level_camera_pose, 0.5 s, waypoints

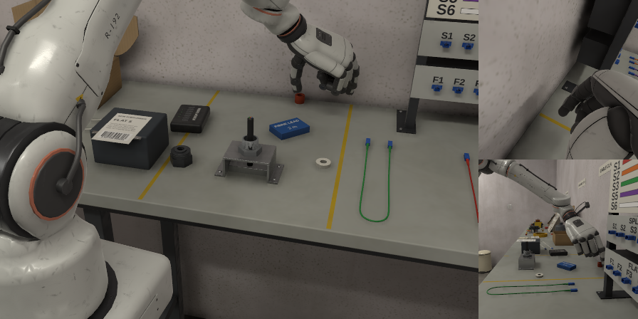R 198 492 1160, 4 92 39, 99 0 -11, 67, tips 21 6 177, 21 127 178, 8 62 105, -14 57 94, -30 55 85. Camera 1418, 0 51 86, 100 0 0
R549623540504592539599500489067t500500500i500500500m500500500r500500500l500500500

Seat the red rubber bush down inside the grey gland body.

R546624541507590543599500486037t500520500i500477500
